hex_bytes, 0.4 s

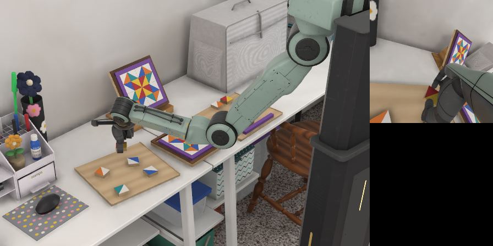R -225 1219 1806, 0 100 0, -7 0 100, 19, tips 23 29 129, 23 82 131, 8 53 80, -13 49 72. Base. Camera 1283, 0 53 85, 100 -1 0

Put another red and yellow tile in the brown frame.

31B9BC7AB7FD7FEB71F5D8008008008008008008008077EE7FF80B7E1800800800
